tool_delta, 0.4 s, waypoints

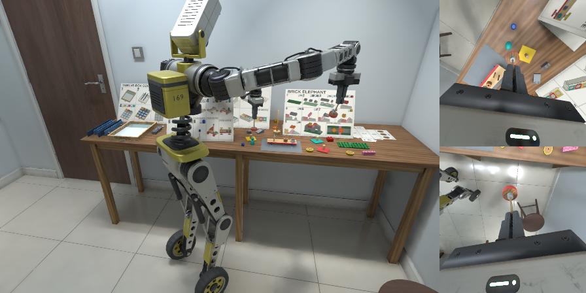R 511 302 1043, 0 100 0, 99 0 10, 4. L 188 474 1359, -1 100 0, -27 0 96, 4. Base. Camera 643, -1 44 90, 100 3 0

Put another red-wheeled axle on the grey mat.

R500500500500500500497 L430523534500499468496 B500500500
